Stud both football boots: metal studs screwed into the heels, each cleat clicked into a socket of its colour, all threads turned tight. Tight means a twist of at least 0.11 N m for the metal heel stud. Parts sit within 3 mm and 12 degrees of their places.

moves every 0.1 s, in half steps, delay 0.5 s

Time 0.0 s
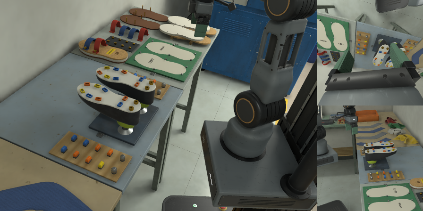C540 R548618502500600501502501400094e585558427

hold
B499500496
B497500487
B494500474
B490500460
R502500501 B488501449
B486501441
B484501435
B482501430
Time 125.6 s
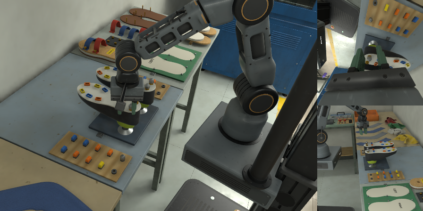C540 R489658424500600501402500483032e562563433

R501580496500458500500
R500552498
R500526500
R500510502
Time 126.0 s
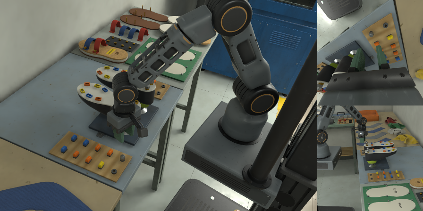C540 R488680417500600500439500421032e549570428

hold
R500500500
hold
hold
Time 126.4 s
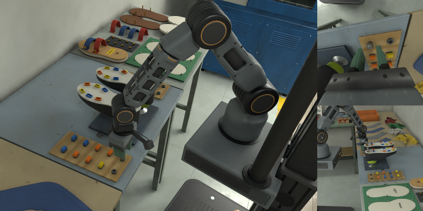C540 R488696416500600500462500408032e538579426

hold
R500512500
R500524500
R500528500
R500526500
R500520500
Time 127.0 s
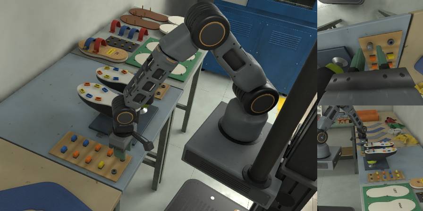C540 R488697416500600500461500408032e538579425

R500512500500500500468
hold
hold
hold
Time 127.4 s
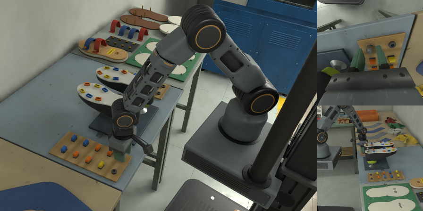C540 R488700416500600500461500408032e535582425

hold
hold
R500498500
R500482500
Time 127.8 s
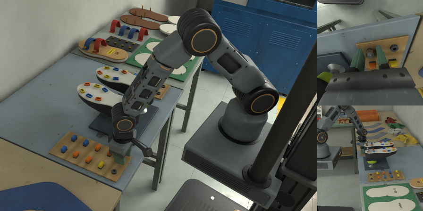C540 R488704416500600500461500408032e533584425

R500462500500496500500
R500434502500480500500
R501410504500462498500
R502392510500440498500
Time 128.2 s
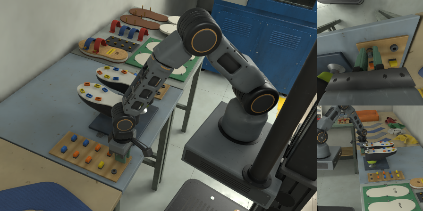C540 R488704416500600500461500408017e533584425

R502386516500422500500
R503388522500412500500
R505392530500408498500
R508398539500406498500
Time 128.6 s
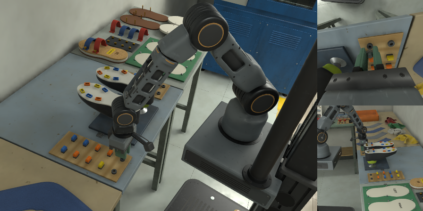C540 R488696416500600500467500405017e538579426

R510404551500404498500
R512416567500404500500
R516434583500406500500
R519472596500410498500
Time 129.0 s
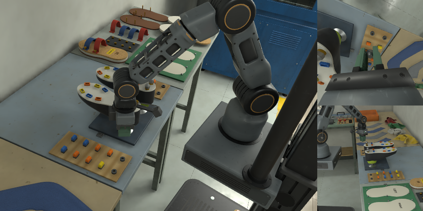C540 R488671419499600500522500403017e553568430

R521512602500414498500
R516552583500432500500
R511574553500452502500
R505566528500472500500
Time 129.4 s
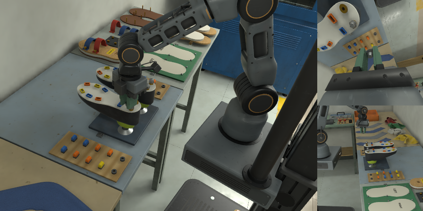C540 R490652429500600500576500435017e566562435

R503546512
R500526502
R500512500
hold
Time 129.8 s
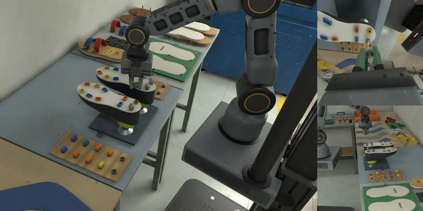C540 R495649449500600500600500496017e569561439

R500500500
hold
hold
hold
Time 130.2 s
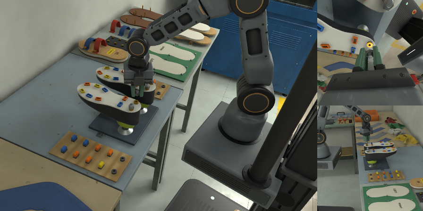C540 R496662455501600500599500513017e563563441

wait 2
R500510500
R500520498500500502500
R500522498
R500518500
R500516500
R500512500
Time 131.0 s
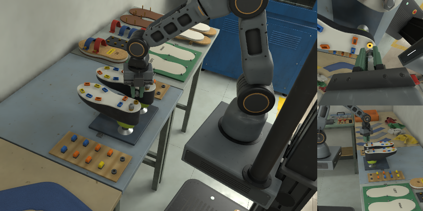C540 R496662455500600500599500513017e563563441

R500508500
R500506500
R500504500
R500504502
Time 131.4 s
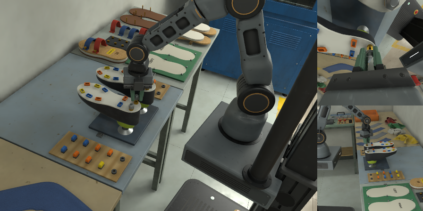C540 R496666454500600500599500513017e561564442

hold
hold
R500504500502518500500
R500504500502538500500
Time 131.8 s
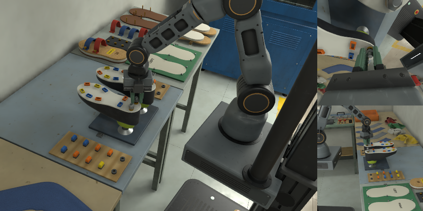C540 R496668454500600500599500513017e560564442

R500502500500558500500
R500502502500576500500
R500502502502594500500
R500502502501608498500
R500502502502612500500
R502502500502612500500
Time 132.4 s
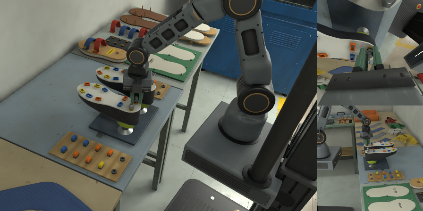C540 R496668454500600500600500503017e560564442

R502502500500612500500
R502502500500612500500
R502502500501612498500
R502502500501612498500
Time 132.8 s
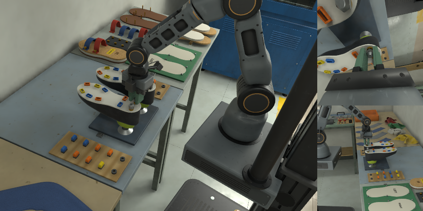C540 R496668454500600500583500444017e560564442

R502502500500612500500
R502502500500612500500
R502502500501612498500
R501502498501612498500
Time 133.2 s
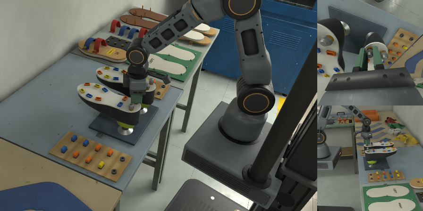C540 R496668455500600500511500401017e560564442

R501502498502612500500
R501502498502612500500
R500502498500612500500
R500502498500612500500
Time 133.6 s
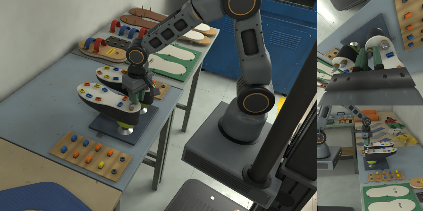C540 R496669455500600500424500435017e559564442

R500502498502612500500
R500502498502610500500
R500502498500600500500
R500502498500586500500
